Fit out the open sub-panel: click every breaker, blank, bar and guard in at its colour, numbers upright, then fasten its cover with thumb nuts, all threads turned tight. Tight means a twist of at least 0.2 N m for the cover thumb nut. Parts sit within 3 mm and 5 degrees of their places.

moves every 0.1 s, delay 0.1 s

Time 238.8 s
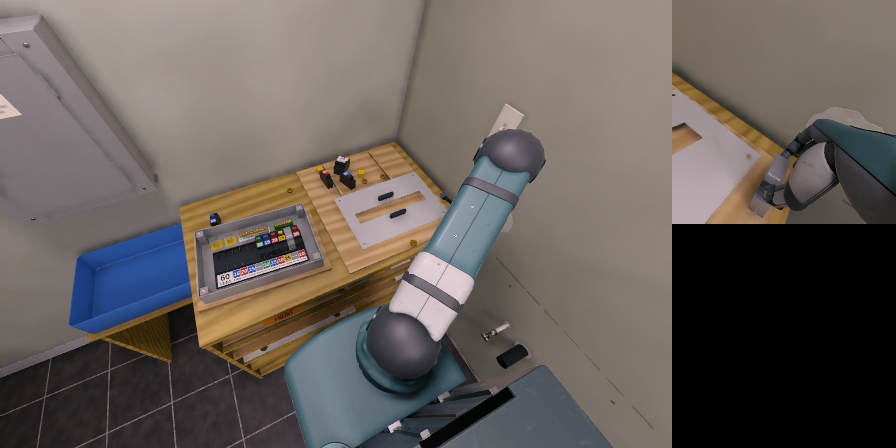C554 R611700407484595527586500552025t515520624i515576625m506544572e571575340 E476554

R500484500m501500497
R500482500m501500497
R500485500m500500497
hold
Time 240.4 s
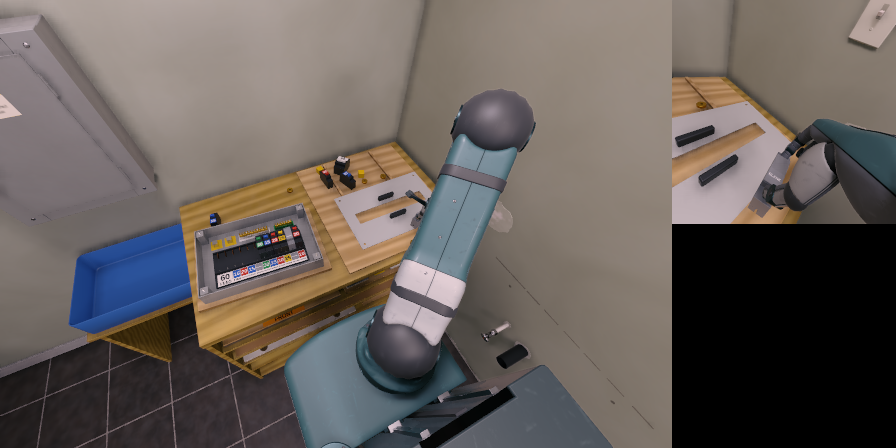C554 R574685399479595523573499569025t515520624i515576625m506545563e554556335 E476554

R430487489499486501500
R429487490499485501500
R429487490500484500500
R429487490500483500500
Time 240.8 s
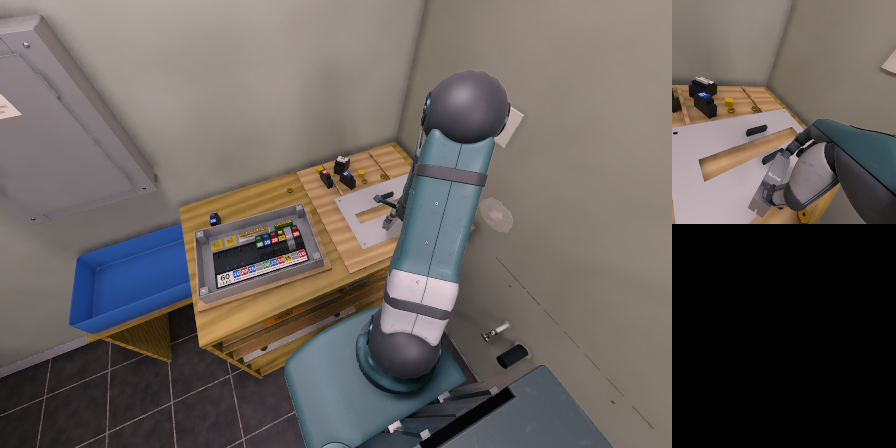C554 R549680395475595518559500581025t515520624i515576625m506545563e540549331 E476554

R428487489500483501500
R428487489500483501500
R428487490500482501500
R428487489499481500500
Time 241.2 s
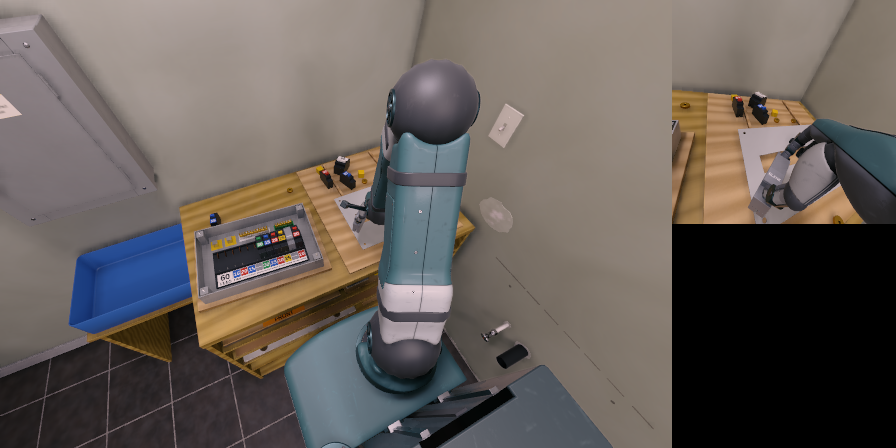C554 R517674389472595512535499594025t515520624i515576625m506545563e528543325 E476554

R428487489499481500500
R427486489500482501500
R427486489500482501500
R427487488500482501500
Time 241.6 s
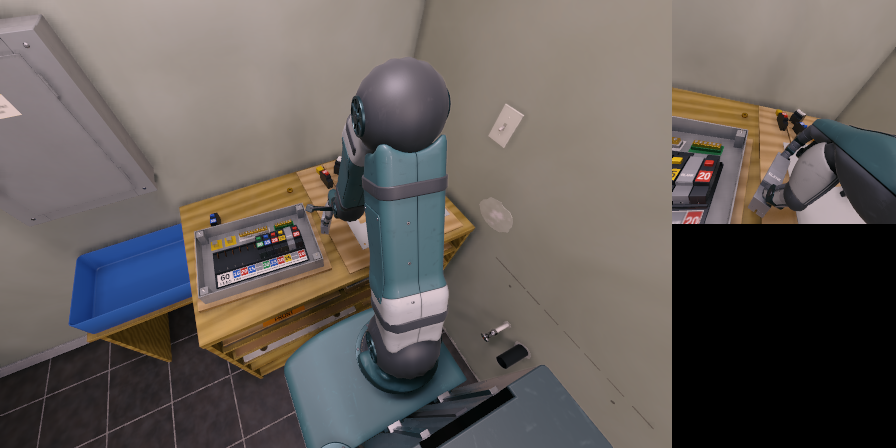C554 R489669384470595503509499600025t515520624i515576625m506545563e517540319 E476554

R427487487500482500500
R427486487500483501500
R427486487500484501500
R427490487500485501500
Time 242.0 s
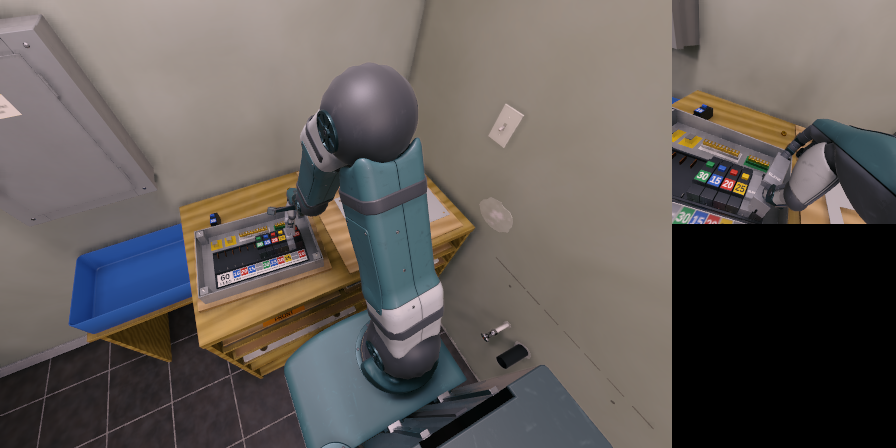C554 R460663379471595496484499599025t515520624i515576625m506545563e508539314 E476554

R429498488500485500500
R437518489500488500500
R448538490500491501500t502511498
R467552493500494501500
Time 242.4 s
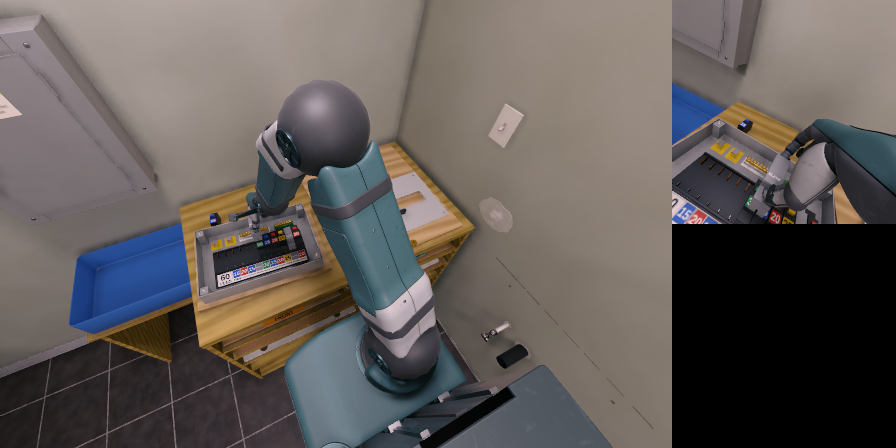C554 R437665375472596491467500594025t515520624i515576625m506545563e497544315 E476554

R484555496
R495543498
R499528500
R500513500
